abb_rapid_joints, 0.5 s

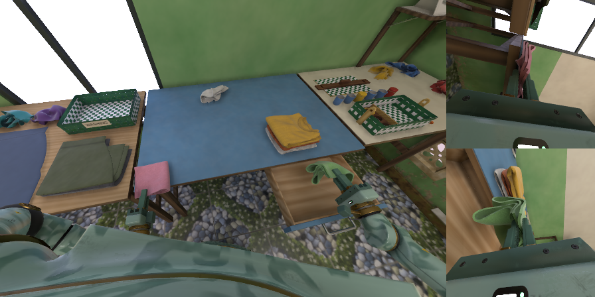R joints -17 59 -18 103 -113 -27 -94, 440 -362 868, 94 31 -13, 13 2 99, 10. L joints 23 51 -108 100 -15 -137 99, 285 345 788, 95 30 -3, 3 0 100, 10. Torso joints 344. Base. Head 9 54. Camera 135 11 1370, 58 9 -81, 15 -99 0
T_ROB_R: MoveAbsJ [-17.5,58.8,-17.8,103.3,-113.3,-27.0,-94.1], vmax, fine, tool0;
T_ROB_R: g_MoveTo 9.6;
T_ROB_L: MoveAbsJ [23.5,51.5,-108.5,99.6,-14.6,-137.4,99.2], vmax, fine, tool0;
T_ROB_L: g_MoveTo 10.5;
Set_torso [344.1];
Set_base [0.0,0.0,0.0];
Set_head [8.7,54.4];

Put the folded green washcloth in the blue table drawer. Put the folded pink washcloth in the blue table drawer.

T_ROB_R: MoveAbsJ [-8.0,61.3,-24.0,89.6,-116.3,-30.5,-81.4], vmax, fine, tool0;
T_ROB_R: g_MoveTo 5.0;
T_ROB_L: MoveAbsJ [23.5,51.5,-108.5,99.6,-14.6,-137.3,99.2], vmax, fine, tool0;
T_ROB_L: g_MoveTo 5.6;
Set_base [-0.1,0.0,0.0];
